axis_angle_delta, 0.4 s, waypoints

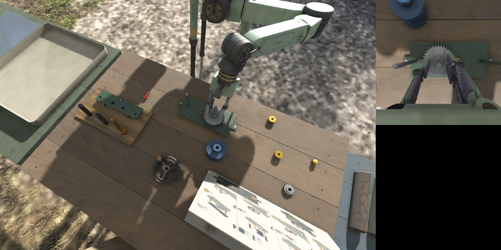R 633 106 887, 32 -6 -94, -19 -98 0, 38. Base. Camera 989 116 1496, -39 -14 -91, -29 96 -2

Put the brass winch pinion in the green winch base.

position: 1.1 -2.2 9.4; rotation: -0.07 -0.34 0.94 0.5
base: 0.0 0.0 0.0
